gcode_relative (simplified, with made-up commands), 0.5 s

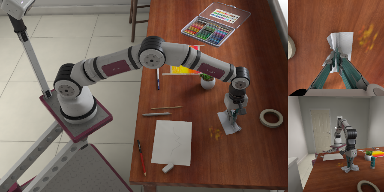R 801 -491 23, 0 0 -100, -88 48 0, 3. Camera -1 -1014 1162, 38 57 -73, 78 -62 -7

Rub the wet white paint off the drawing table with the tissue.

G91 G1 X-1.4 Y-3.8 Z-0.8 A0.0 B0.0 C0.0 S5.2
